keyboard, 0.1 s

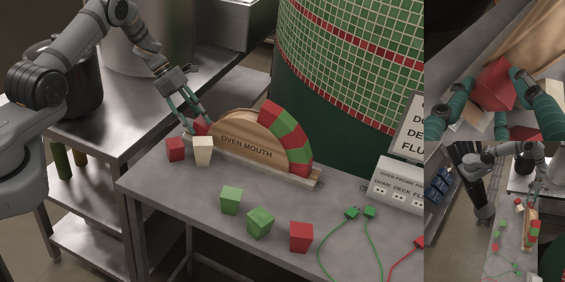R -17 749 1051, 58 74 -33, 64 -67 -37, 58. Base. Camera 819, 2 62 79, 100 -3 0

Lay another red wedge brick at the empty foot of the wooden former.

> f2 w1 x11
